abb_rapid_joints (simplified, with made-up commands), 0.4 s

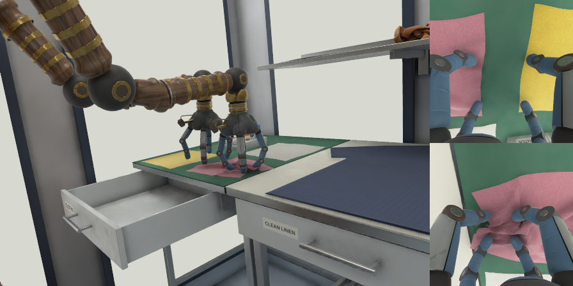R joints -30 26 30 72 -13 -94 -44, 709 -128 818, 0 0 -100, 71 71 0, 62, tips 0 -41 179, 40 0 179, -1 40 179, -40 0 178. L joints -17 28 1 67 -6 -96 -30, 721 85 832, 0 10 -99, -71 70 7, 129, tips 0 75 179, 74 0 179, 0 -74 179, -74 0 179. Torso joints 519. Base. Camera 1 -883 1083, 61 77 -17, 77 -63 -11
T_ROB_R: MoveAbsJ [-29.6,26.2,29.8,71.5,-12.9,-94.3,-43.6], v10, fine, tool0;
T_ROB_R: g_MoveTo 61.7;
T_ROB_R: Set_thumb [0.0,-41.1,178.9];
T_ROB_R: Set_index [40.4,-0.1,178.6];
T_ROB_R: Set_middle [-0.6,40.2,178.6];
T_ROB_R: Set_ring [-40.1,0.0,178.4];
T_ROB_L: MoveAbsJ [-16.9,28.1,1.0,66.9,-6.3,-96.1,-29.6], v10, fine, tool0;
T_ROB_L: g_MoveTo 129.4;
T_ROB_L: Set_thumb [0.0,74.7,178.9];
T_ROB_L: Set_index [74.1,0.0,178.8];
T_ROB_L: Set_middle [0.0,-74.3,179.0];
T_ROB_L: Set_ring [-74.4,0.3,179.2];
Set_torso [519.1];
Set_base [0.0,0.0,0.0];

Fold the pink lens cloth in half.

T_ROB_R: MoveAbsJ [-29.5,26.2,29.9,71.4,-12.8,-94.1,-43.6], v10, fine, tool0;
T_ROB_R: g_MoveTo 79.0;
T_ROB_R: Set_thumb [0.0,-48.7,178.8];
T_ROB_R: Set_index [49.7,-0.1,179.5];
T_ROB_R: Set_middle [0.3,49.8,179.5];
T_ROB_R: Set_ring [-50.3,0.0,179.4];
T_ROB_L: g_MoveTo 129.6;
T_ROB_L: Set_thumb [0.0,75.0,178.9];
T_ROB_L: Set_index [74.5,0.0,178.8];
T_ROB_L: Set_middle [0.0,-74.7,179.0];
T_ROB_L: Set_ring [-74.8,0.3,179.2];
Set_base [0.0,-0.1,0.0];
